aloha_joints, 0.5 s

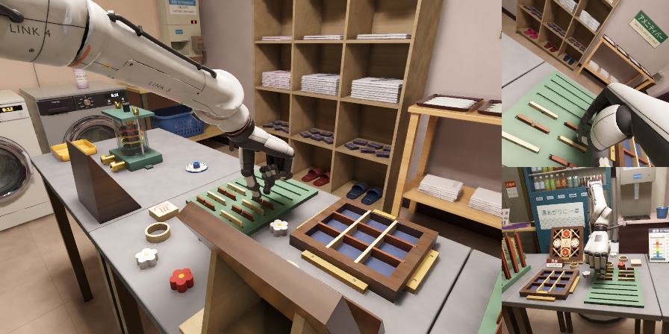R joints -13 20 95 -31 36 24, 730 136 55, 0 0 -100, 100 -8 0, 1, tips 21 50 176, 23 84 178, 9 62 106, -14 57 94, -30 56 85. Torso joints 303. Base. Camera 237 -324 416, 64 65 -40, 71 -71 -2
[-0.232, 0.352, 1.650, -0.534, 0.632, 0.413, 0.01, 0.021, 0.050, 0.176, 0.023, 0.084, 0.178, 0.009, 0.062, 0.106, -0.014, 0.057, 0.094, -0.030, 0.056, 0.085, 0.303, 0.000, 0.000, 0.000]

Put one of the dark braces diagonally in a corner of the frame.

[-0.229, 0.364, 1.658, -0.537, 0.610, 0.430, 0.01, 0.021, 0.050, 0.176, 0.023, 0.084, 0.178, 0.009, 0.062, 0.106, -0.014, 0.057, 0.093, -0.030, 0.056, 0.084, 0.303, 0.000, 0.000, 0.000]
